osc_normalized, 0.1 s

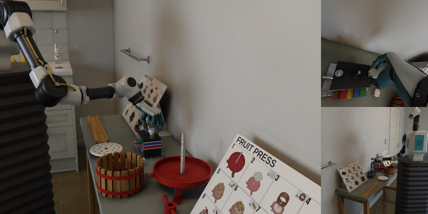R 402 -533 123, 1 1 -100, 56 -83 0, 26, tips 14 26 124, 24 66 125, 6 68 125, -10 43 56, -22 42 51. Base. Camera -539 -1436 596, 71 65 -27, 68 -74 1

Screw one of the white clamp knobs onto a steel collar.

[0.000, 0.000, 0.000, 0.001, -0.001, -0.317, 0.76, 0.000, 0.000, 0.000, 0.000, 0.000, 0.000, 0.000, 0.000, 0.000, 0.000, 0.000, 0.000, 0.000, 0.000, 0.000, 0.000, 0.000, 0.000]
